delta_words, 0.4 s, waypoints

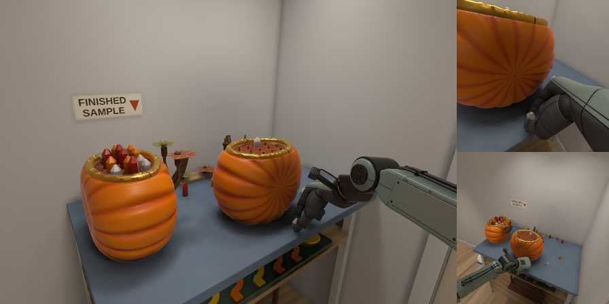R 195 394 598, -42 91 6, 16 0 99, 6, tips 20 38 148, 21 74 150, 8 52 89, -13 49 80. Base. Camera 414, 1 31 95, 100 -2 0

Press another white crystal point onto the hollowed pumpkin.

R right 0 close 6t501512496i501487496m500500496r500500496 B500500500
